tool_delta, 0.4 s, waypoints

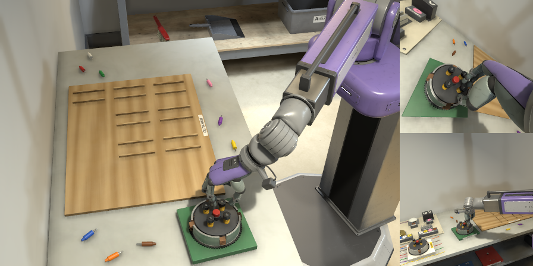R 56 902 761, 0 100 0, -100 0 9, 28, tips 15 26 122, 24 69 123, 6 69 123, -8 32 79, -18 32 71. Base. Camera 1847, 0 67 74, 100 0 0

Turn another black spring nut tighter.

R500500500500500500487t499507500i500495500m500491500r500500500l500500500 B500500500
